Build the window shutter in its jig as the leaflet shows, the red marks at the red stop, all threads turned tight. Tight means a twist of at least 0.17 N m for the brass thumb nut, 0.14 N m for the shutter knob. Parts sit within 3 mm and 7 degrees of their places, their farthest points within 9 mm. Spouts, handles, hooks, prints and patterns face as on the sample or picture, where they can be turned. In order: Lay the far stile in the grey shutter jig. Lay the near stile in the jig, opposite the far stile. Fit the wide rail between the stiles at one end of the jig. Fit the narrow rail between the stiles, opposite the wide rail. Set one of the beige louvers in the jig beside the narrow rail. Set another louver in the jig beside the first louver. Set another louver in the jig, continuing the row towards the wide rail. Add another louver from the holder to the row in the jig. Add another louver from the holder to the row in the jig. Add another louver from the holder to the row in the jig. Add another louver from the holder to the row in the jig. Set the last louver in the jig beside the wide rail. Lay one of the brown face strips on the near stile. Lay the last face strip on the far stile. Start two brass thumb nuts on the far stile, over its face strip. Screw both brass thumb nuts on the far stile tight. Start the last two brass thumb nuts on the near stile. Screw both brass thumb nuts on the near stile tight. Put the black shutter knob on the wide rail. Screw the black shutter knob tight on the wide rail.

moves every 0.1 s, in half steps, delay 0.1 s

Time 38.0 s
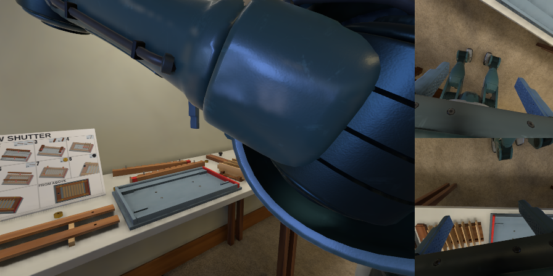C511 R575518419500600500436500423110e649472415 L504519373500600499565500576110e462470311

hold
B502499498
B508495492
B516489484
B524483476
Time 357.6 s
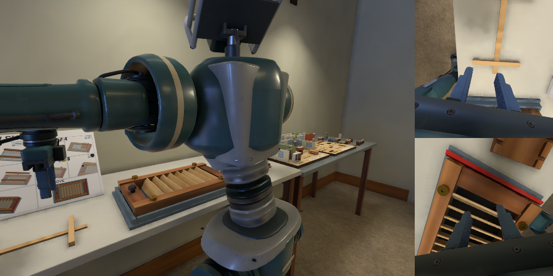C511 R505564475499600500597501476042e575516496 L399562368500600500458500591037e412505294

R583492567500492500500
R580494563499492498500
R569494556502492499500
R555496544502494499500
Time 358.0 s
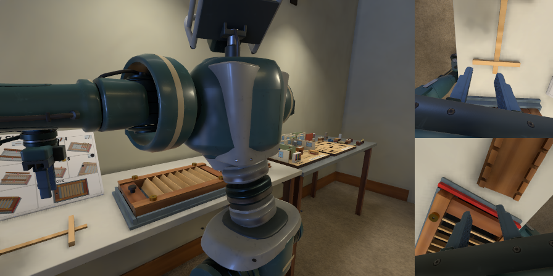C511 R522562489499600500598501483042e596509487 L399562368500600500458500591037e412505294

R539496532500496500500
R525498520499496498500
R513500509
hold
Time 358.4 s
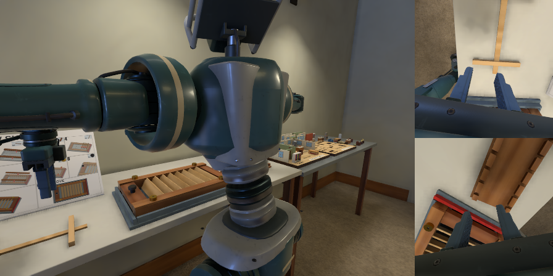C511 R529562495500600500599500486042e604506482 L399562368500600500458500591037e411505294

hold
hold
hold
hold
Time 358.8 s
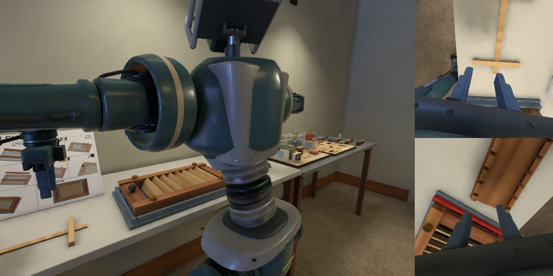C511 R530562495500600500599500486042e604506482 L399562368500600500458500591037e411505294

hold
hold
hold
hold
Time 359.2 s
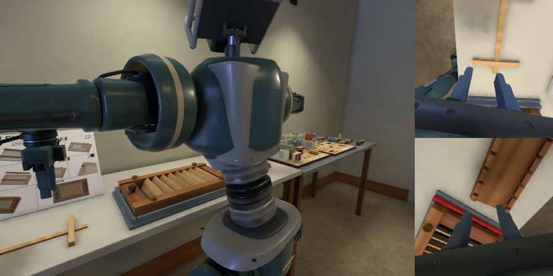C511 R530562495500600500599500486042e604506482 L399562368500600500458500591037e411505294

done
